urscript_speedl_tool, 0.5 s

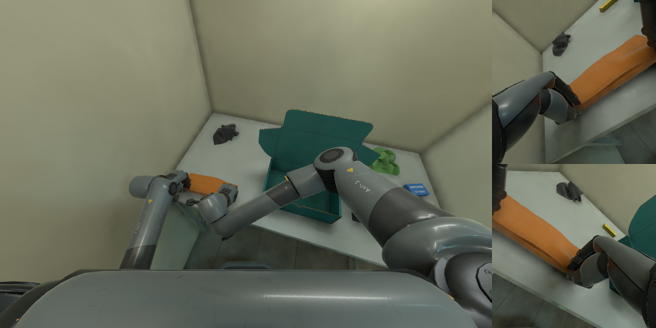R -83 659 283, 0 100 0, 30 0 95, 0, tips 17 39 123, 24 55 125, 6 54 125, -13 54 121. L -271 659 341, 1 100 0, -29 1 -96, 0, tips 17 -39 123, 24 -55 125, 6 -54 124, -13 -55 121. Base. Head 0 54. Camera 684, 0 81 58, 100 0 0

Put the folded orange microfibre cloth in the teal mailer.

speedl(in_tool([0.001, -0.010, -0.001, 0.00, 0.00, 0.00]), a=5) # right
rq_move(200) # right
set_thumb([0.000, -0.021, 0.000]) # right
set_index([0.003, 0.021, -0.002]) # right
set_middle([0.000, 0.021, -0.001]) # right
set_ring([-0.003, 0.022, 0.000]) # right
speedl(in_tool([0.000, 0.010, 0.000, 0.00, 0.00, 0.00]), a=5) # left
rq_move(197) # left
set_thumb([0.000, 0.023, 0.000]) # left
set_index([0.003, -0.021, 0.000]) # left
set_middle([0.000, -0.020, -0.001]) # left
set_ring([-0.002, -0.023, 0.000]) # left
set_base([0.000, 0.000, 0.000])
set_head([0.00, 0.00])
